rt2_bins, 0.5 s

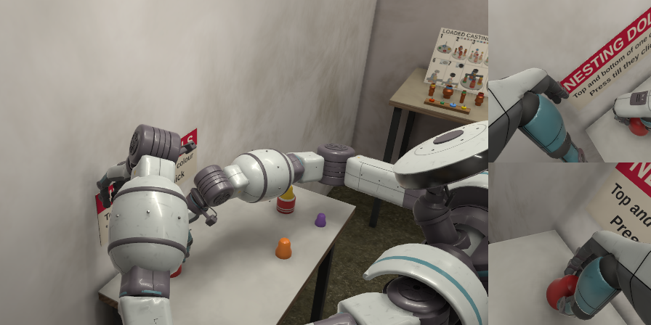R 751 224 54, 0 0 -100, 76 65 0, 40, tips 22 25 153, 30 86 155, 6 86 154. L 735 353 284, 0 0 -100, -100 0 0, 119, tips 22 14 152, 30 -130 154, 6 -130 154. Camera -74 974 1018, 53 -68 -51, -77 -64 5

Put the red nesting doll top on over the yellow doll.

0 128 128 131 128 128 128 205 128 138 126 127 121 127 128 129 127 128 128 128 128 128 128 0 128 128 128 128 128 128 128 128 128
